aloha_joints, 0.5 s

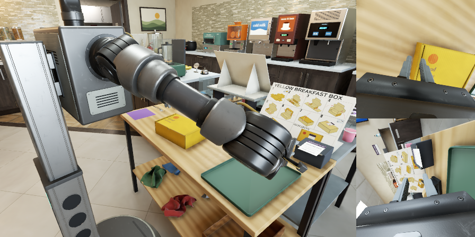R joints 28 70 -70 88 28 -16 -13, 599 -567 917, 96 -7 -28, -27 3 -96, 36. L joints 95 25 -117 102 -54 -10 -14, 550 152 923, 21 -14 -97, -1 -99 14, 22. Torso joints 795. Base. Camera -181 -748 1349, 61 68 -41, 73 -68 -2
[1.663, 0.428, -2.040, 1.784, -0.944, -0.175, -0.252, 0.20, 0.484, 1.215, -1.215, 1.534, 0.497, -0.283, -0.218, 0.33, 0.795, 0.000, 0.000, 0.000]

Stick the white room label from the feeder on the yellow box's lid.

[1.663, 0.429, -2.041, 1.789, -0.945, -0.179, -0.248, 0.20, 0.583, 1.033, -1.211, 1.200, 0.429, -0.144, -0.199, 0.33, 0.796, 0.000, 0.000, 0.000]
